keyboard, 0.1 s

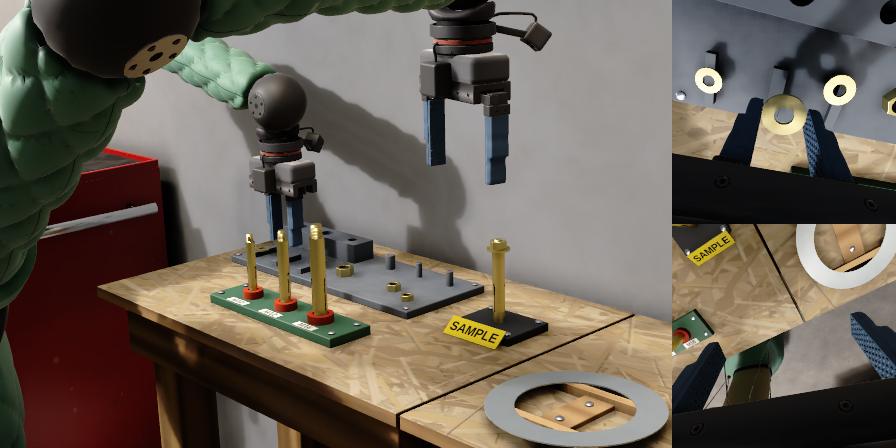R 129 256 1199, 0 100 0, 44 0 -90, 110. L -99 459 1674, 0 100 0, 65 0 -76, 37. Camera 506, -1 26 97, 100 5 0

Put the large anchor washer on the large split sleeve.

L> d4 r11 s19 x10
